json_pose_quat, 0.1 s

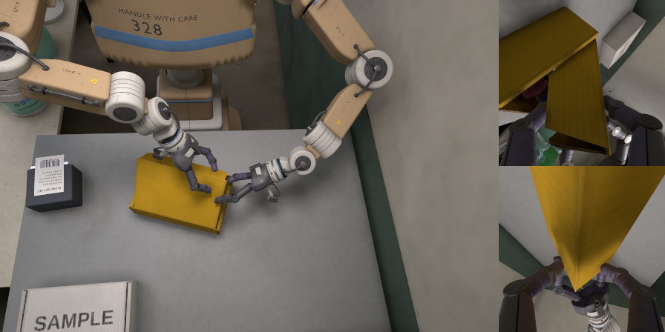R 434 73 181, 34 50 -80, -94 27 -23, 51, tips 0 -33 146, 0 34 147. L 464 99 139, 21 -89 -40, 73 -13 67, 46, tips 0 33 145, 0 -29 145. Base. Camera 690 76 960, -34 12 -93, 8 99 10
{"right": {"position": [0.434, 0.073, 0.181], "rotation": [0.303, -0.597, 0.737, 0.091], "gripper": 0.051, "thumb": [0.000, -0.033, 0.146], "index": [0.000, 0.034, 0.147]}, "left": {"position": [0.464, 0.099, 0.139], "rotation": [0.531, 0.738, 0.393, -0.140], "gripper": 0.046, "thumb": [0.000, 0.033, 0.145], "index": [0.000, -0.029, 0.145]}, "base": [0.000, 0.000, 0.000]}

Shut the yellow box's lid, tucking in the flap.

{"right": {"position": [0.443, 0.069, 0.170], "rotation": [0.281, -0.588, 0.748, 0.127], "gripper": 0.048, "thumb": [0.000, -0.032, 0.146], "index": [0.000, 0.032, 0.147]}, "left": {"position": [0.463, 0.099, 0.139], "rotation": [0.526, 0.742, 0.391, -0.143], "gripper": 0.032, "thumb": [0.000, 0.016, 0.141], "index": [0.000, -0.010, 0.141]}}
